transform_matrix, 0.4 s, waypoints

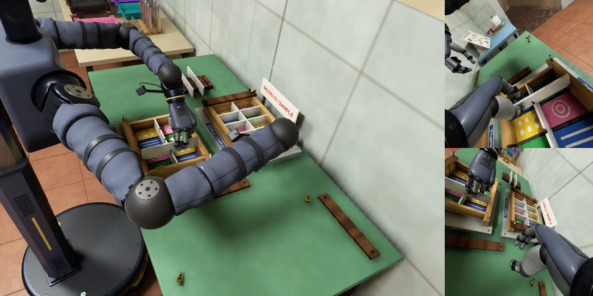R 460 -474 172, 0 0 -100, 57 82 0, 30, tips 15 24 124, 24 69 125, 6 69 125, -10 40 66, -21 39 60. L 359 -218 92, -4 -3 -100, 15 99 -4, 0, tips 14 -39 125, 25 -54 126, 5 -55 125, -10 -43 56, -22 -42 51. Base. Camera -32 -884 801, 48 55 -68, 80 -60 9
right matrix: -0.820 0.573 -0.004 0.460 0.573 0.820 0.001 -0.474 0.004 -0.002 -1.000 0.172; gripper: 0.030; thumb: 0.015 0.024 0.124; index: 0.024 0.069 0.125; middle: 0.006 0.069 0.125; ring: -0.010 0.040 0.066; little: -0.021 0.039 0.060
left matrix: -0.989 0.147 -0.035 0.359 0.148 0.988 -0.031 -0.218 0.030 -0.036 -0.999 0.092; gripper: 0.000; thumb: 0.014 -0.039 0.125; index: 0.025 -0.054 0.126; middle: 0.005 -0.055 0.125; ring: -0.010 -0.043 0.056; little: -0.022 -0.042 0.051
base: 0.000 0.000 0.000

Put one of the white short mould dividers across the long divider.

right matrix: -0.820 0.573 -0.003 0.460 0.573 0.820 0.001 -0.474 0.003 -0.001 -1.000 0.172; little: -0.022 0.039 0.059
left matrix: -0.988 0.147 -0.035 0.358 0.148 0.988 -0.031 -0.219 0.030 -0.036 -0.999 0.078; thumb: 0.015 -0.047 0.122; index: 0.023 -0.049 0.124; middle: 0.005 -0.051 0.123
